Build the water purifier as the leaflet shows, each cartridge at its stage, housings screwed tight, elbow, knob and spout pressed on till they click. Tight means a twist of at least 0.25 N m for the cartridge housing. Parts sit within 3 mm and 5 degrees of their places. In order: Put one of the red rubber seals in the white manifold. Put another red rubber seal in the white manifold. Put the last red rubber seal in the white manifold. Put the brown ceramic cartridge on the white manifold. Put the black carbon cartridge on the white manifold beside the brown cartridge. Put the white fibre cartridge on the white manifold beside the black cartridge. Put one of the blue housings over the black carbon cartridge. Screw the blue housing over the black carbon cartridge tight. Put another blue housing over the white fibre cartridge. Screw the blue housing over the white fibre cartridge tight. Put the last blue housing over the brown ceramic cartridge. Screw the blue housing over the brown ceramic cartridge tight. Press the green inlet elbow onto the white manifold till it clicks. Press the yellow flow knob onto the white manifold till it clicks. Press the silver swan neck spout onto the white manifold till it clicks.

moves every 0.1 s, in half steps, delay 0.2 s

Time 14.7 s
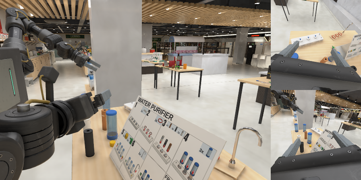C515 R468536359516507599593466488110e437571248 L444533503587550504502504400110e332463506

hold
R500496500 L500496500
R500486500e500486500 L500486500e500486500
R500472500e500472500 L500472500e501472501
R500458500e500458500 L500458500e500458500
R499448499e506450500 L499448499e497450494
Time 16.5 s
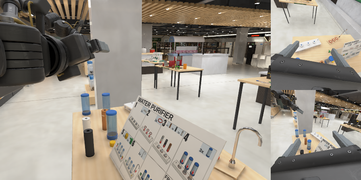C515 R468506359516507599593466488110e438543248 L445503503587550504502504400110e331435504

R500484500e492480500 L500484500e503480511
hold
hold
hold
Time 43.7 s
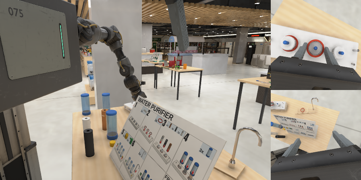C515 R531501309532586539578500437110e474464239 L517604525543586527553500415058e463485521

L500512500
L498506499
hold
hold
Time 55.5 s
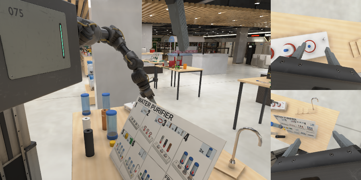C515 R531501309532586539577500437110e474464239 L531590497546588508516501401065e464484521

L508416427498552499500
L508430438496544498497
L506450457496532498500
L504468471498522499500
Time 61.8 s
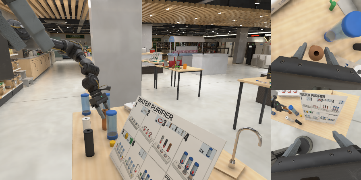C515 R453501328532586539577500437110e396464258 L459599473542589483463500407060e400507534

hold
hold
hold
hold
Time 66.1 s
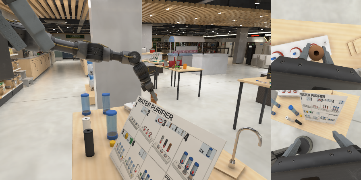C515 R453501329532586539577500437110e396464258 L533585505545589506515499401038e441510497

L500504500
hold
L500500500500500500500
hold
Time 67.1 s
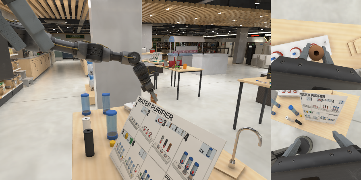C515 R453501328532586539577500437110e396464258 L533585505546589506515499401038e441510497

L500500500500500500500
hold
hold
hold
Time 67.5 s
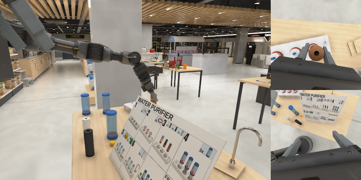C515 R453501328532586539577500437110e396464258 L533585505545589506515499401053e442510496

hold
L500490500
L498480499
L496464500500502500500
L490452498502504501500
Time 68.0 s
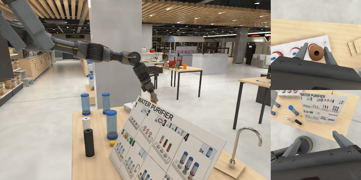C515 R453501328532586539577500437110e396464258 L533585505545589506515499401053e441510496

L473448488501510503500
L453454473500516504504
L431470454501524507500
L414484433502532510500
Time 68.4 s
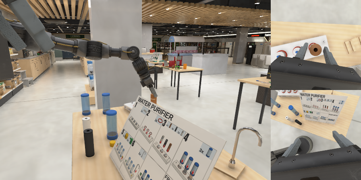C515 R453501328532586539577500437110e396464258 L530576504545589505511500401053e438507502

L405494414502538510500
L401498402500542509500
L400502395499542508500
L402502395499542508500
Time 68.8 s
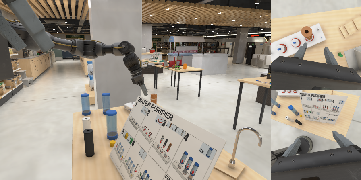C515 R453501329532586539577500437110e396464258 L515571492541591498491502400057e429506513

L402502395499542506503e488494512
L400502395498542505500e491490511
L400500395496542505500e495494507
L399500392497542503497e506492496
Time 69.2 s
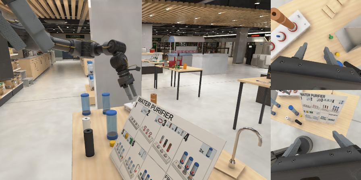C515 R453501328532586539577500437110e396464258 L495572472535593488463502407057e424506518

L399500392497544503500e513494490
L401500393495544502500
L399500392494542499500
L402502395494542499500e529508469
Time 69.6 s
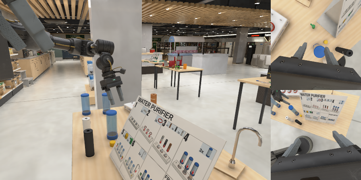C515 R453501328532586539577500437110e396464258 L475571451529593478438500421057e425504518

L409512399495542498500e534512463
L426526406493540497500
L444542419493538497505
L464548438493532497500
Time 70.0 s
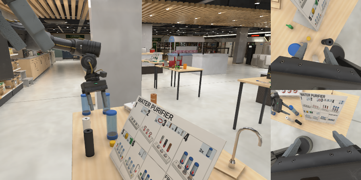C515 R453501328532586539577500437110e396463258 L456572430522592467418499443057e430507512

L483544460495522496500
L493536475497514497497
L500520491
L500508496498502499500
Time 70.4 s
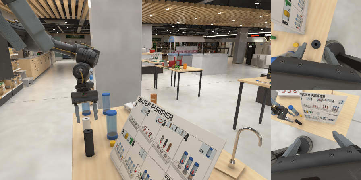C515 R453501328532586539577500437110e396464258 L447581417516590459407500462062e433516506

L500500500
hold
hold
hold
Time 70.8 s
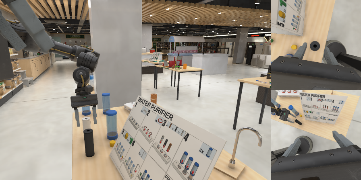C515 R453501328532586539577500437110e396464258 L447584415516589458406500465059e432518506

hold
L502510496
L503524493
L504544486
L505556483
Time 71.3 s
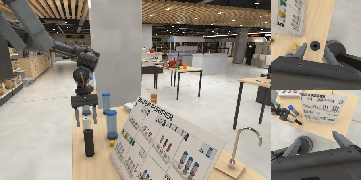C515 R453501328532586539577500437110e396464258 L448584415516589458406500465059e432518506

L506558485
L505552489
L502536495498500499500
L499520497
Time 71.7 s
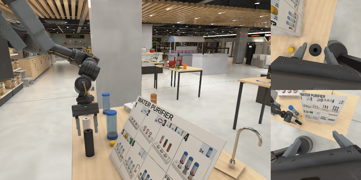C515 R453501328532586539577500437110e396464258 L449594412516589458406500465059e431525503

L500506500
L500500500500500500500
hold
L500500500500500500463
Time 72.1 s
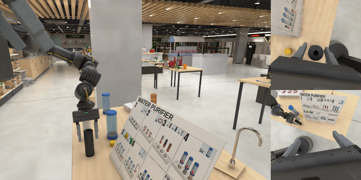C515 R453501328532586539577500437110e396464258 L449600411516589457406500465059e429528502

L500500500
hold
hold
hold
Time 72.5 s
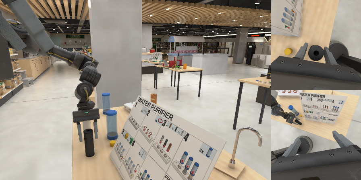C515 R453501328532586539577500437110e396464258 L449600411516589457406500465047e429528502

hold
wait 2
L500492500
L502480501
L509458504502496501500
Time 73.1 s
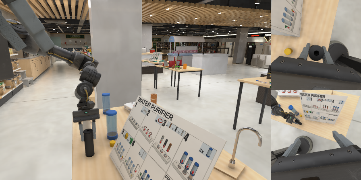C515 R453501328532586539577500437110e396464258 L449599411516589457406500465039e429528502

L517440510503492503500
L529420517503484503500
L541404527505478504500
L555394535507472505500e533416499
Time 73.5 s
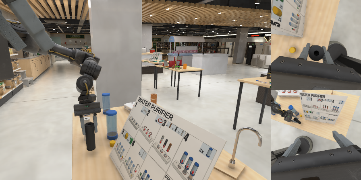C515 R453501328532586539577500437110e396464258 L451590413516590459408499461039e432524502

L562390538508468508500e535394500
L567388541506466507500e530372502
L567392542507466505500e519366506
Re500502500 L564408552507466503500e503382508
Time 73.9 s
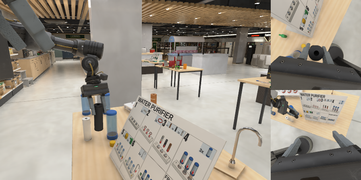C515 R453501329532586539577500437110e396463258 L462569420520592466417497444039e438508503

L562426562505464502500e491412516
L560460581504464502500e479454523
L558490596504464502500e474486534
L557518608504466500500e467508540
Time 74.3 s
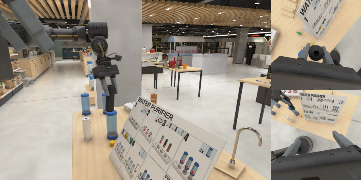C515 R453501328532586539577500437110e396464258 L475552431525593475434498425039e439485505

L557530615503466499500e466512542
L553542622503464497500
L552534619503464497500
L550542620503466497500
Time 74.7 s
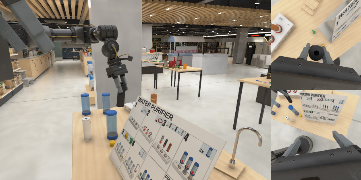C515 R453501329532586539577500437110e396464258 L487556453530594483454499411039e433485512

L554538620502466495500
L554540620502466495500
L554538620501464494500
L555538618501464492500
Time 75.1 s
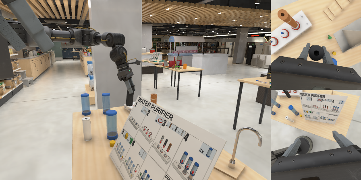C515 R453501328532586539577500437110e396463258 L498564477535593493476501403039e427488518

L553538617501466492500
L554538620500466491500
L553536617500466491500
L549532607500470489500
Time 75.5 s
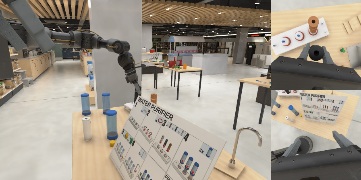C515 R453501328532586539577500437110e396463258 L509572502539592502501502400039e425492520

L542528588500476491500
L530520561501482494500
L520512539502488496500
L510504517502494496500
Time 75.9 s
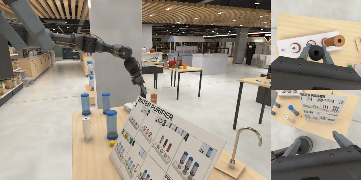C515 R453501329532586539577500437110e396463258 L518578523543590509521500402039e428497516

hold
hold
hold
hold
